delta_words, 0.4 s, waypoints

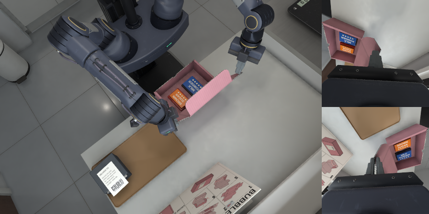R -71 855 270, 29 95 9, -31 0 95, 5. L 178 858 471, -16 95 -27, 86 0 -51, 0. Base. Camera 1051, -13 92 36, 99 14 0

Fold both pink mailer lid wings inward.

R left 8 down 5 away 42 cw 34 tipright 1 close 5 L left 38 down 3 away 16 tipnear 1 ccw 33 B500500500
